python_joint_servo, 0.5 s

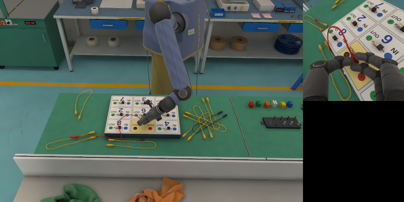R joints -36 137 -18 93 -68 32 7, 443 -872 89, -55 -24 -80, -9 97 -23, 0, tips 0 -11 158, 15 12 160, -15 2 156. Torso joints 554. Base. Camera 1166 -1551 1194, -50 53 -68, 71 70 2
arm.servo_j([-0.625, 2.386, -0.314, 1.617, -1.195, 0.550, 0.130])
arm.gripper.move(0.000)
arm.move_thumb(0.000, -0.011, 0.158)
arm.move_index(0.015, 0.012, 0.160)
arm.move_middle(-0.015, 0.002, 0.156)
torso.move(0.554)
base.move(0.000, 0.000, 0.000)

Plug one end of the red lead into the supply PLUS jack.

arm.servo_j([-0.742, 2.434, -0.255, 1.560, -1.226, 0.594, 0.134])
arm.move_thumb(0.000, -0.008, 0.157)
arm.move_index(0.015, 0.002, 0.154)
arm.move_middle(-0.015, 0.004, 0.158)
